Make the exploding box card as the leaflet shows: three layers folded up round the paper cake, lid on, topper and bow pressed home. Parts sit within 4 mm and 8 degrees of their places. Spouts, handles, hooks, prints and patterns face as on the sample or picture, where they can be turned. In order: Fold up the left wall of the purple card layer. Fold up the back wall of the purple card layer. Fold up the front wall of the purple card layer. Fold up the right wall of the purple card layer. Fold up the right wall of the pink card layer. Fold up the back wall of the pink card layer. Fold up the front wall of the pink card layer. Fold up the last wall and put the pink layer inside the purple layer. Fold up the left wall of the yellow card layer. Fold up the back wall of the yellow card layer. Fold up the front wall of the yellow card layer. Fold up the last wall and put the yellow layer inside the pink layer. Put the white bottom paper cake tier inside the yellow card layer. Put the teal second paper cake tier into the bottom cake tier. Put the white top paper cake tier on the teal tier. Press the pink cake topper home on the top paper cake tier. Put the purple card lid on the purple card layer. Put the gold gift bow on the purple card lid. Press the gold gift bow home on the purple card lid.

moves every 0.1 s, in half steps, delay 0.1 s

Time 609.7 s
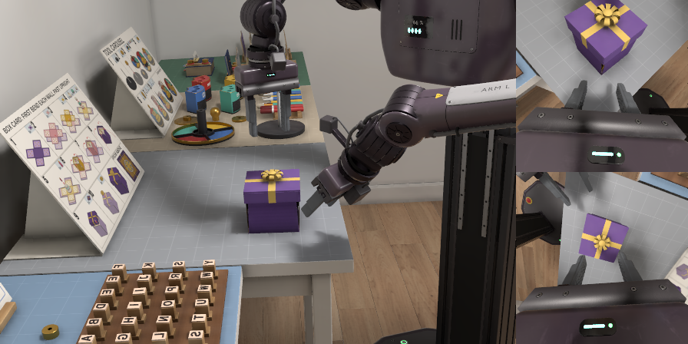C522 R501593537500600501406500466055e483504605 L521623515454574549574500568050e613553441

R502522501500500500460
R502534501500500500460
R503542499
R503544499
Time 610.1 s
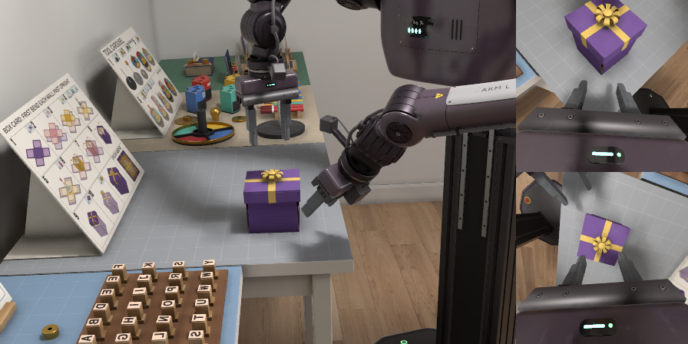C522 R501600537500600501406500466045e481506603 L521624515455574549574500568050e613553441

R502544501499500502460
R503542502499500502469
R503540502
R502530501
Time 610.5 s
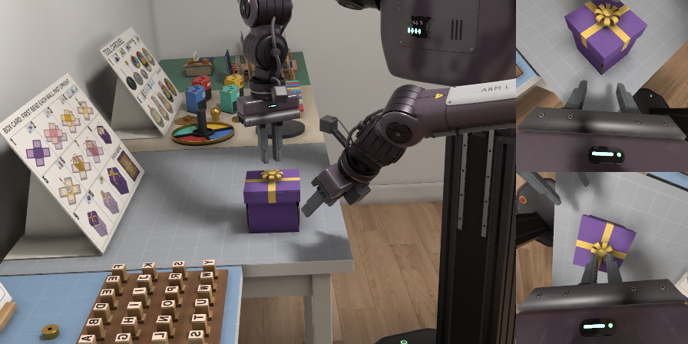C522 R501610537500600501406500466000e480511600 L521623515454574549574500568050e613553441

R503520499
R503512499e499498490
R503506499
R502502501
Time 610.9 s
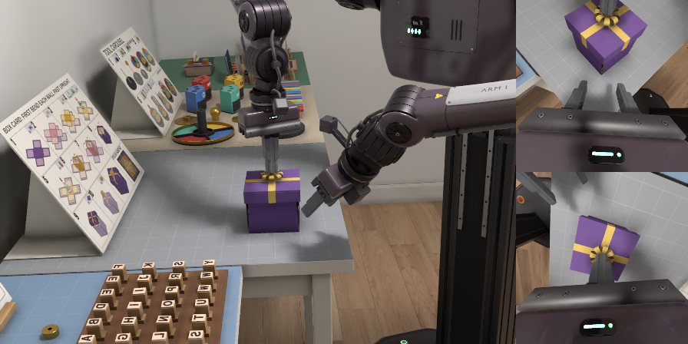C522 R501613537499600501406500466000e480511599 L521624515454574549574500568050e613553441

hold
hold
R502508501
R502512501
R502516501
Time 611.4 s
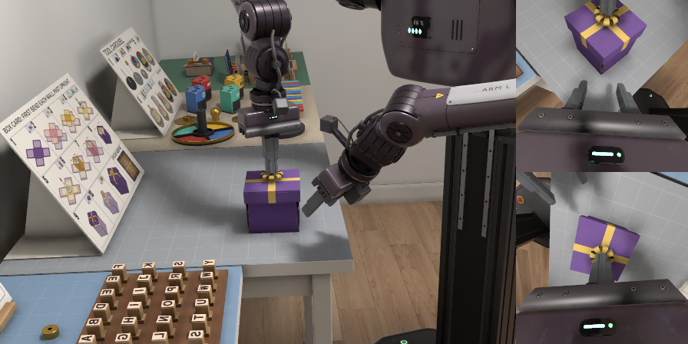C522 R501613537499600500406499466000e479511599 L521623515454574549574500568050e613553441

R502522501
R502526501
R502530501e493524496
R502532501
